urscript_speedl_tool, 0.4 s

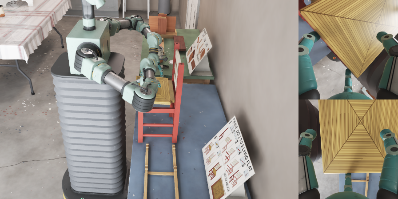R 12 915 1456, -2 90 43, 87 23 -45, 142, tips 0 -82 146, 71 41 146, -72 42 146. L 41 934 1655, -5 83 -56, 4 -56 -83, 133, tips 0 75 146, 64 -37 147, -65 -37 147. Base. Camera 1244, 1 56 83, 100 -2 0

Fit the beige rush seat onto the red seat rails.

speedl(in_tool([0.008, 0.043, 0.020, -0.07, 0.03, -0.05]), a=5) # right
rq_move(17) # right
set_thumb([0.000, 0.000, 0.000]) # right
set_index([0.000, 0.000, 0.000]) # right
set_middle([0.000, 0.000, 0.000]) # right
speedl(in_tool([0.042, -0.011, 0.016, 0.00, 0.07, 0.06]), a=5) # left
rq_move(44) # left
set_thumb([0.000, 0.000, 0.000]) # left
set_index([0.000, 0.000, 0.000]) # left
set_middle([0.000, 0.000, 0.000]) # left
set_base([0.000, 0.000, 0.000])
